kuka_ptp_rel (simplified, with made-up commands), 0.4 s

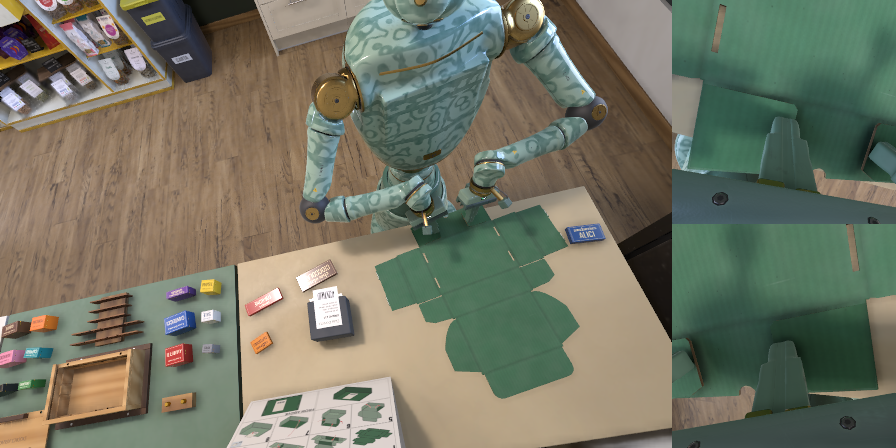R joints 37 35 -72 124 59 -97 109, 334 -68 26, 26 24 -93, 1 -97 -25, 0. L joints 53 32 -89 121 61 -90 120, 340 46 26, 26 -24 -94, 2 -97 25, 0. Torso joints 396. Base. Camera 687 -324 1061, -43 -3 -90, 31 93 -19

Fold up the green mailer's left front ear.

R: PTP_REL {A1 1.53, A2 3.90, A3 1.77, A4 2.92, A5 3.63, A6 -0.59, A7 -0.86}
L: PTP_REL {A1 1.77, A2 3.75, A3 1.15, A4 3.04, A5 2.60, A6 -0.54, A7 -1.15}
L: GRIP(0.3)
